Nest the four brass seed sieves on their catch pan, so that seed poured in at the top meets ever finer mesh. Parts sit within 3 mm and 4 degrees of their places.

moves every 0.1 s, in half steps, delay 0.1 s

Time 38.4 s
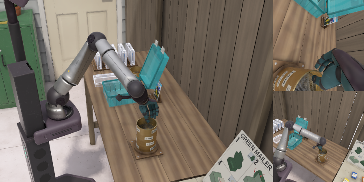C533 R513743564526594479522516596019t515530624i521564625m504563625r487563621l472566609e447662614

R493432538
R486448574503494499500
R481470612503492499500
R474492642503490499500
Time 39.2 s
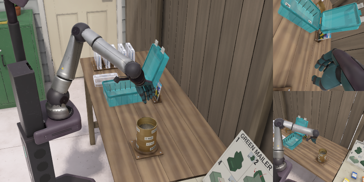C533 R509732590528594483516513598020t515529624i521564626m504564625r487564621l472567609e425653623

R467516662505488498500
R467514662505488498500
R466514660505488498500
R466516660505490498500
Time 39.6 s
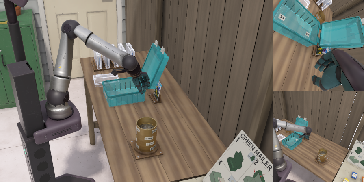C533 R503735621531594487509510599020t515529624i521564626m504564625r487564621l472567609e412652629

R468516661505490498500
R468518661505490498500
R469518661505488498500
R471520662505488498500
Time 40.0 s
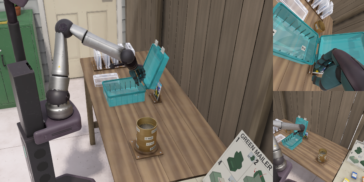C533 R498738648532594491504508600020t515529624i521564626m504564625r487564621l472567609e404654635

R474522661506488496500
R476524661506490496500
R478524660505490498500
R480526661505488498500
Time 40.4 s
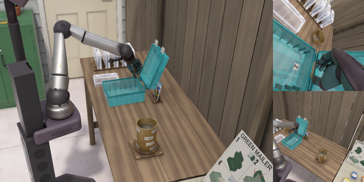C533 R495741671534594495498506600020t515529624i521564626m504564625r487564621l472567609e399658642

R485528660505488498500
R488530662506488496500e506564566
R493528661506490496500
R499530661506490496500
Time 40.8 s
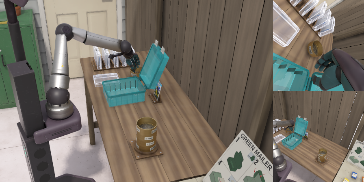C533 R492746699535594499492504600020t515529624i521564626m504564625r487564621l472567609e399667652

R504530661505490498500
R509532658505488498500
R510534655505488498500
R515538641505490498500
